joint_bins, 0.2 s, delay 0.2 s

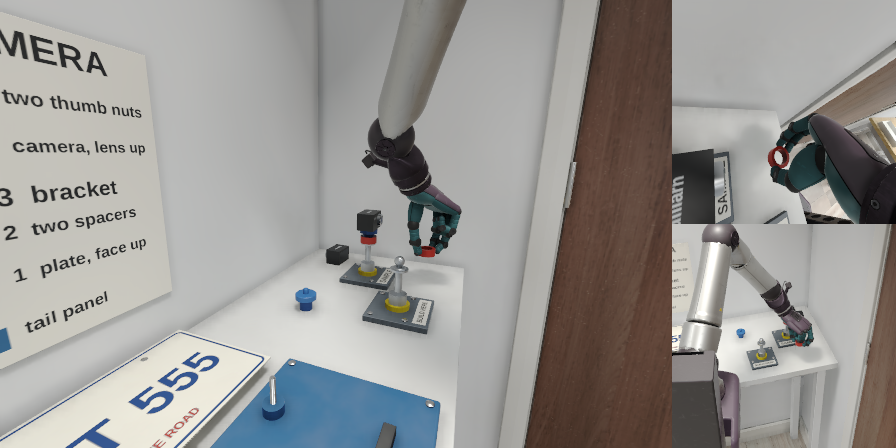R joints 16 49 -15 96 -39 43 122, 437 -321 78, 0 0 -100, -46 -89 0, 28, tips 15 24 124, 24 67 125, 6 66 125, -10 41 59, -21 41 54. Torso joints 770. Base. Camera 241 272 259, 56 -80 -22, -82 -58 1

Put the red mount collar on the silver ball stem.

111 114 131 143 124 133 137 33 128 129 127 128 127 128 128 127 128 128 128 128 128 128 128 128 128 128 128
